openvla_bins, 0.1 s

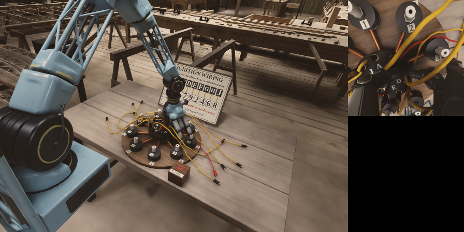R -4 75 1090, -1 82 57, 64 44 -63, 8, tips 0 -17 157, 30 108 170, 0 14 160, -30 98 175. Base. Camera 1621, 6 -82 -56

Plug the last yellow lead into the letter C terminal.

128 128 128 128 128 128 38 128 125 129 128 128 128 128 133 129 128 132 124 128 128 128
